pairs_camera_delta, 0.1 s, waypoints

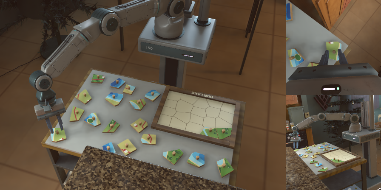R -359 139 1296, 13 86 49, -92 29 -27, 30. Base. Camera 1864, 0 -69 -72

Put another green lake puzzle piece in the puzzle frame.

position x=-1 y=+11 z=+9 rotation rx=-0.2 ry=+0.0 rz=+0.3 | base forward=+0 left=+0 turn_left=+0.0
